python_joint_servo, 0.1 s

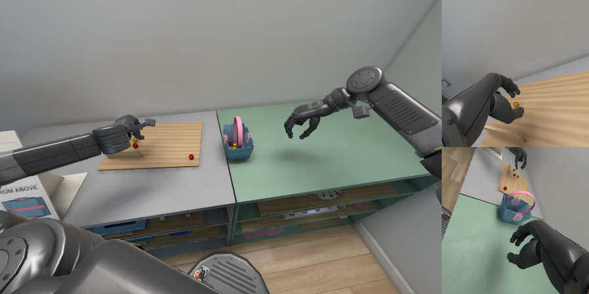R joints 88 23 -72 61 109 -80 -55, 570 -72 141, 0 0 -100, -2 100 0, 22, tips 15 28 125, 24 65 125, 6 65 125, -10 40 66, -21 39 60. L joints 94 100 -103 130 18 -72 101, 398 522 112, 38 22 -90, -56 -72 -41, 30, tips 15 -25 124, 24 -69 126, 7 -70 125, -10 -40 66, -22 -39 59. Torso joints 278. Base. Head 22 44. Camera 94 32 509, 63 27 -73, 37 -93 -2
right.servo_j([1.543, 0.406, -1.260, 1.061, 1.895, -1.396, -0.959])
right.gripper.move(0.022)
right.move_thumb(0.015, 0.028, 0.125)
right.move_index(0.024, 0.065, 0.125)
right.move_middle(0.006, 0.065, 0.125)
right.move_ring(-0.010, 0.040, 0.066)
right.move_little(-0.021, 0.039, 0.060)
left.servo_j([1.642, 1.750, -1.797, 2.275, 0.323, -1.250, 1.754])
left.gripper.move(0.030)
left.move_thumb(0.015, -0.025, 0.124)
left.move_index(0.024, -0.069, 0.126)
left.move_middle(0.007, -0.070, 0.125)
left.move_ring(-0.010, -0.040, 0.066)
left.move_little(-0.022, -0.039, 0.059)
torso.move(0.278)
base.move(0.000, 0.000, 0.000)
head.move(0.378, 0.764)

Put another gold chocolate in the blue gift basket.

right.servo_j([1.544, 0.406, -1.260, 1.062, 1.895, -1.396, -0.959])
right.move_thumb(0.015, 0.029, 0.125)
right.move_ring(-0.010, 0.040, 0.065)
right.move_little(-0.022, 0.039, 0.059)
left.servo_j([1.688, 1.821, -1.815, 2.143, 0.451, -1.163, 1.606])
left.gripper.move(0.029)
left.move_thumb(0.015, -0.024, 0.124)
left.move_little(-0.021, -0.039, 0.058)
